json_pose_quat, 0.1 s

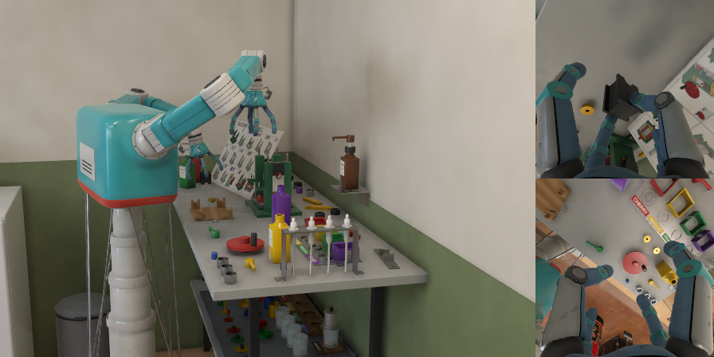R 310 -350 347, -1 -1 -100, -27 -96 1, 46, tips 0 -28 123, 66 0 123, 0 31 124, -66 0 123. L 412 276 93, 24 -9 -97, 26 96 -2, 24, tips 0 17 122, 66 0 123, 0 -20 129, -66 0 123. Base. Camera -662 -2252 646, 46 86 -21, 88 -47 0
{"right": {"position": [0.310, -0.350, 0.347], "rotation": [0.003, 0.991, -0.137, -0.004], "gripper": 0.046, "thumb": [0.000, -0.028, 0.123], "index": [0.066, 0.000, 0.123], "middle": [0.000, 0.031, 0.124], "ring": [-0.066, 0.000, 0.123]}, "left": {"position": [0.412, 0.276, 0.093], "rotation": [0.124, 0.131, 0.983, -0.027], "gripper": 0.024, "thumb": [0.000, 0.017, 0.122], "index": [0.066, 0.000, 0.123], "middle": [0.000, -0.020, 0.129], "ring": [-0.066, 0.000, 0.123]}, "base": [0.000, 0.000, 0.000]}

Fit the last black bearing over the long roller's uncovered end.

{"right": {"position": [0.310, -0.351, 0.347], "thumb": [0.000, -0.027, 0.123], "middle": [0.000, 0.032, 0.124]}, "left": {"position": [0.435, 0.239, 0.124], "rotation": [0.123, 0.134, 0.983, -0.036], "gripper": 0.009, "thumb": [0.000, 0.007, 0.118], "middle": [0.000, -0.004, 0.122]}}
